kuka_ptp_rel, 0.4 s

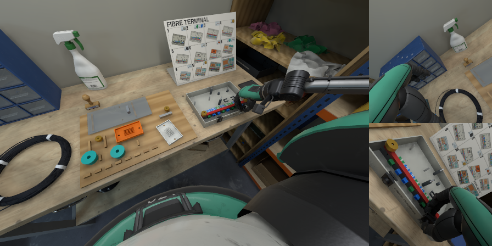R joints 34 110 -57 133 52 -32 31, 369 -389 959, 5 -24 -97, 95 31 -3, 17, tips 15 31 125, 24 63 125, 7 63 126, -10 41 60, -22 40 54. L joints 93 86 -41 117 89 -105 37, 361 378 1301, 0 -1 -100, -99 -16 0, 96, tips 15 12 123, 21 -106 124, 4 -106 125, -13 -107 122, -28 -104 102. Torso joints 319. Base. Head -18 52. Camera 95 -23 1364, 54 -19 -82, -30 -95 2

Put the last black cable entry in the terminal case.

R: PTP_REL {A1 -4.22, A2 2.18, A3 1.93, A4 -5.18, A5 21.50, A6 9.71, A7 -14.68}
R: GRIP(1.5)
L: PTP_REL {A1 -0.01, A2 -0.07, A3 -0.02, A4 -0.03, A5 -0.05, A6 -0.02, A7 0.01}
